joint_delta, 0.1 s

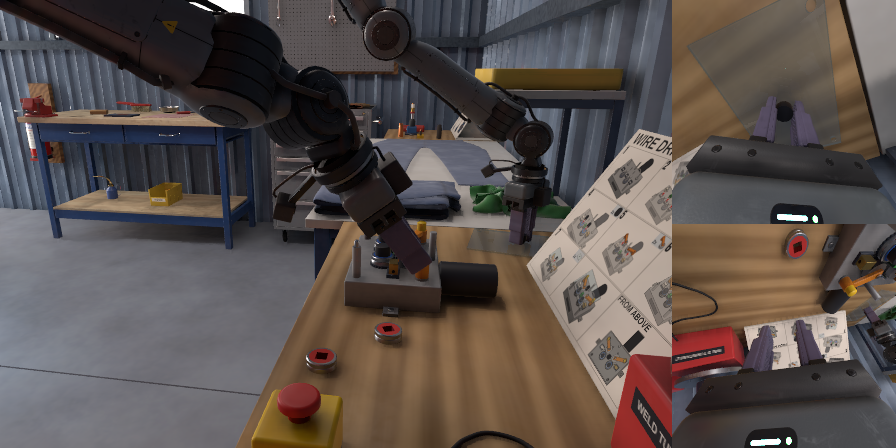R joints -39 39 -9 117 -17 -28 41, 298 -251 157, 54 30 -79, -29 94 16, 34. L joints 30 3 -10 32 -15 -60 -23, 534 228 19, 0 0 -100, 68 73 0, 23. Torso joints 715. Base. Camera 291 -775 359, -15 94 -31, 99 16 0

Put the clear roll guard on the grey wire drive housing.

L497500500509498494502478 B500500500
